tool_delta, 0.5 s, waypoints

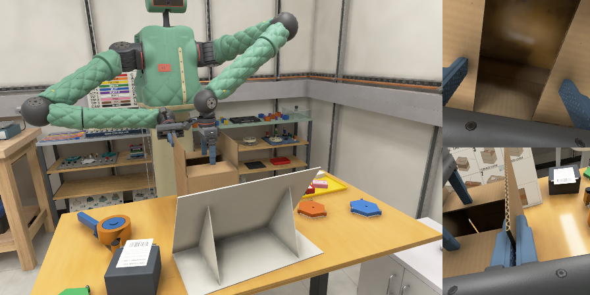R -197 313 1077, 30 31 -90, -95 0 -31, 3. L -61 354 1024, 0 100 0, -31 0 95, 110. Base. Camera 570, -1 30 95, 100 3 0

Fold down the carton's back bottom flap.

R499489499493500479497 L500500501 B500500500
